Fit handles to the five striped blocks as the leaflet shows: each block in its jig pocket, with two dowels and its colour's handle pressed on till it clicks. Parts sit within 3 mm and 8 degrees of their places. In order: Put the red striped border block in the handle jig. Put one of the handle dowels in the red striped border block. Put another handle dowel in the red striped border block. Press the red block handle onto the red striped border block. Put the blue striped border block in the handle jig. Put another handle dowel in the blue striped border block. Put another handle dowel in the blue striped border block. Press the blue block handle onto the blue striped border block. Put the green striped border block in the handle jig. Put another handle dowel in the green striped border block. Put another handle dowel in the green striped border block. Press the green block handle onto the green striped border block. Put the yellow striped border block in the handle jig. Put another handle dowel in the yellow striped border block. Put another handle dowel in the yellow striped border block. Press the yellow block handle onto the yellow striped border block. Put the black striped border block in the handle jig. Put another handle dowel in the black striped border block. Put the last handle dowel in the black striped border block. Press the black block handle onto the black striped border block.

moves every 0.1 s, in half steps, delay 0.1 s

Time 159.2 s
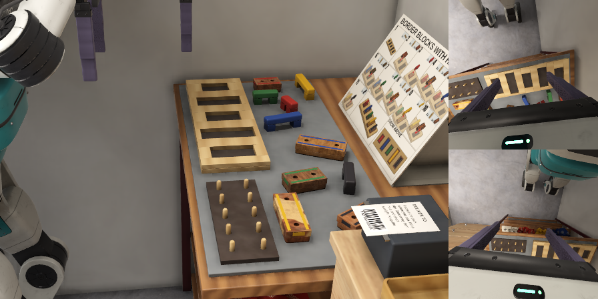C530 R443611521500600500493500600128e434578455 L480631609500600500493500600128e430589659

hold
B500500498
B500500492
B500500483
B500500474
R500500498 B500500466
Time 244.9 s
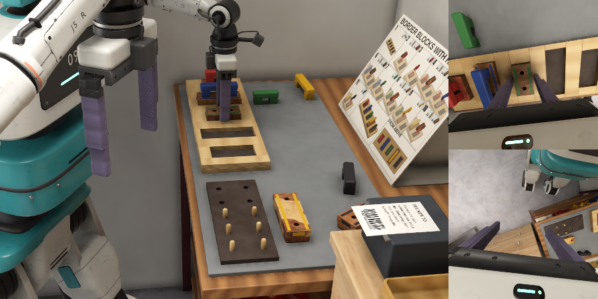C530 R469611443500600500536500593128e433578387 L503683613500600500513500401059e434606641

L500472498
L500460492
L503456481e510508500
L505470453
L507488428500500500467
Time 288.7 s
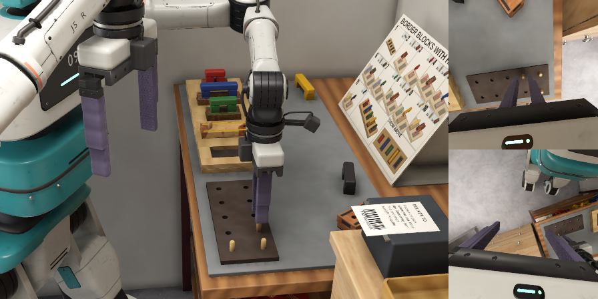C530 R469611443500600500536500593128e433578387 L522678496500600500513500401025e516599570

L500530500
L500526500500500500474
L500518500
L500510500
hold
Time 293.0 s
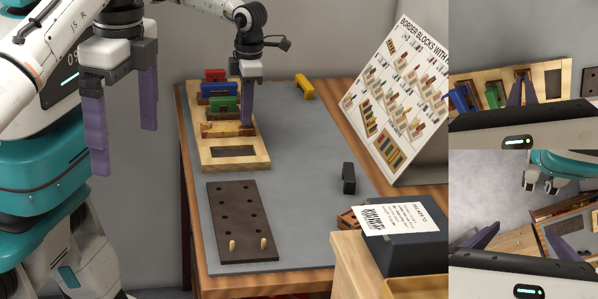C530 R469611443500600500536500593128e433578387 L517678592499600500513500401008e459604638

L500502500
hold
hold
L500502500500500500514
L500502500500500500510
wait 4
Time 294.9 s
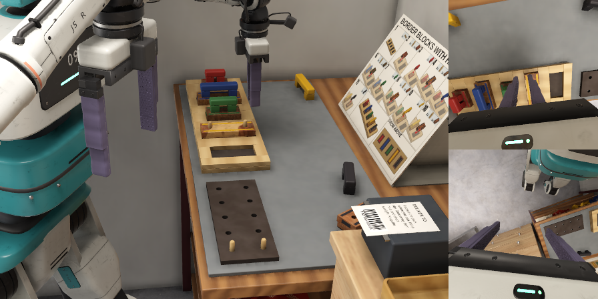C530 R469611443500600500536500593128e433578387 L524667602504600500514500401037e456604639

L565500601501498489540e498502500
L565500603503498487540e504500499
L566500605505496486540
L566500605505496486540
L565498603503496487540
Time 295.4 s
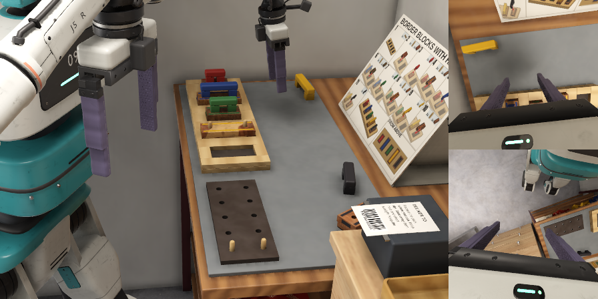C530 R469611443500600500536500593128e433578387 L541667630514599502517499401088e457605639

L565498603503496489530
L565504603505496488500
L564510597505496486500
L554522583503498489500
L541538564504498491500
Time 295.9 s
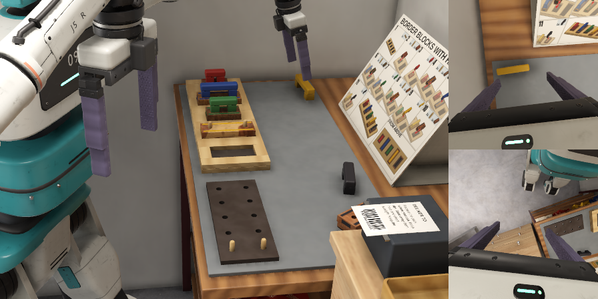C530 R469611443500600500536500593128e433578387 L558669658524597504520499402128e468603635

L529540540
L513530519
L505518505
L500508502
hold
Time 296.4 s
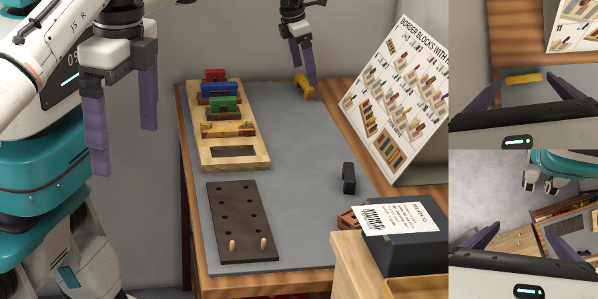C530 R469611443500600500536500593128e433578387 L563676665526596505521499402128e477603631

hold
hold
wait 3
L502516500
L502532500502500500500
L500538500
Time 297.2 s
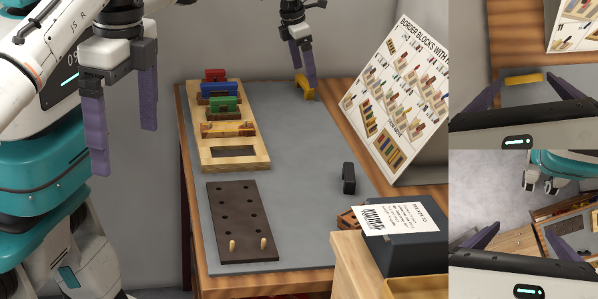C530 R469611443500600500536500593128e433578387 L563679665527596506521500402128e477603631

L500532500500500498477
L500522500
L500512498500500500500
hold
hold
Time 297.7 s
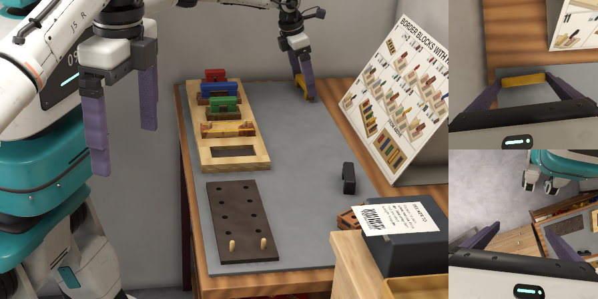C530 R469611443500600500536500593128e433578387 L563685665527596506521500402122e478604630

hold
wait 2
L493488489500506500500
L483472475500516500500
L468448454500528500500
L452430434498540500500
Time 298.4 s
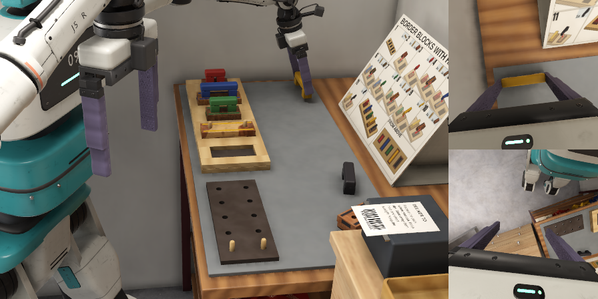C530 R469611443500600500536500593128e433578387 L562682662527596505516501401115e474603633

L438426417498552500500
L431432406498560500500
L428454403499562502500
L426476401499562502500e442510508
L425492399497564503500e450510506
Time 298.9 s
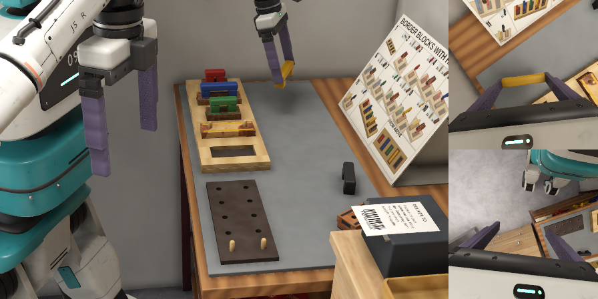C530 R469611443500600500536500593128e433578387 L543664637527596491462502408115e452603640

L425498399497564503500e455510503
L426500401499562502500
L426502401499562502500
L424502402499562502500
L424504404499562502500e485504500
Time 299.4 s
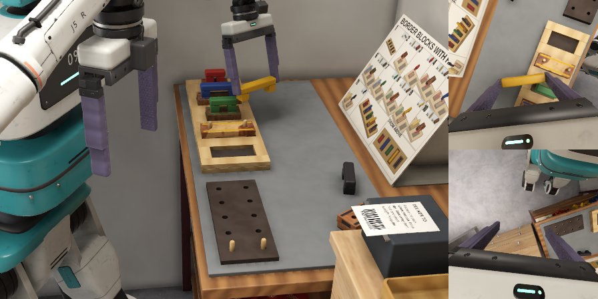C530 R469611443500600500536500593128e433578387 L525664613518596479420502440115e439605641

L431512412497556503500e491510498
L440520426497548503500
L460522446499534502500
L473522468499522502500
L488512484
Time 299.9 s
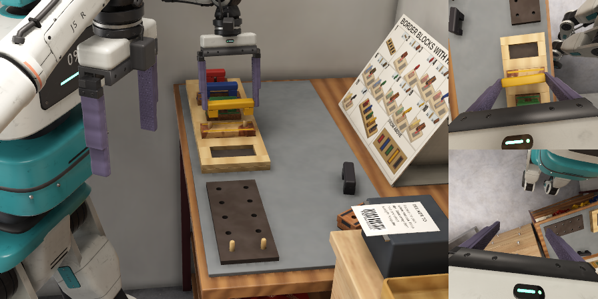C530 R469611443500600500536500593128e433578387 L507668591505596473401500484115e436605641

hold
hold
hold
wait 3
L500504500
L500510500
